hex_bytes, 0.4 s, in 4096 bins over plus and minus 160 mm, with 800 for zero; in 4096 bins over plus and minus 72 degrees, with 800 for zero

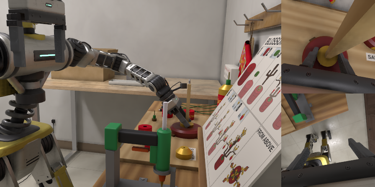R -206 39 530, 0 100 0, -33 0 -95, 110. L 206 329 1020, 64 75 -18, -26 0 -96, 55. Base. Camera 392, 0 20 98, 100 -2 0

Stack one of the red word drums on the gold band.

80080080080080080000080380380C8088017F6466800800800
